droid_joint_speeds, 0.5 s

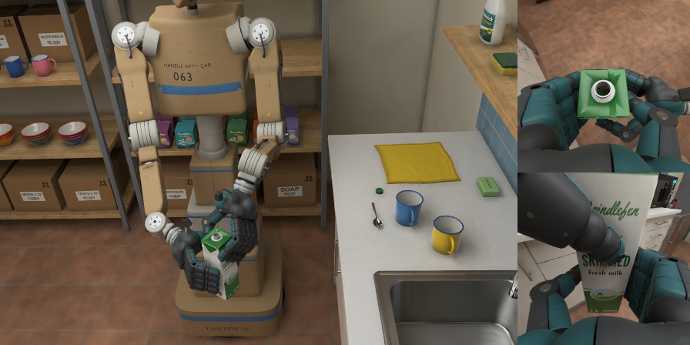R joints 41 -6 25 102 -41 -28, 686 119 923, 54 81 -21, 83 -55 0, 63, tips 0 -44 180, 43 44 183, 14 44 183, -14 44 183, -43 44 183. L joints 27 6 88 25 -73 65, 683 124 1012, 57 -38 -73, -55 -83 0, 62, tips 0 45 180, 43 -42 183, 14 -43 183, -14 -43 183, -43 -42 183. Torso joints 670. Camera 1747 369 2034, -81 -9 -58, -6 100 -7

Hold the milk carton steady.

[0.00, 0.00, 0.00, 0.00, 0.00, 0.00, 0.69, 0.000, 0.000, 0.000, 0.000, 0.000, 0.000, 0.000, 0.000, 0.000, 0.000, 0.000, 0.000, 0.000, 0.000, 0.000, 0.00, 0.00, 0.00, 0.00, 0.00, 0.00, 0.54, 0.000, 0.033, 0.004, 0.000, -0.023, 0.001, 0.000, -0.023, 0.001, 0.000, -0.023, 0.001, 0.000, -0.023, 0.001, 0.000]
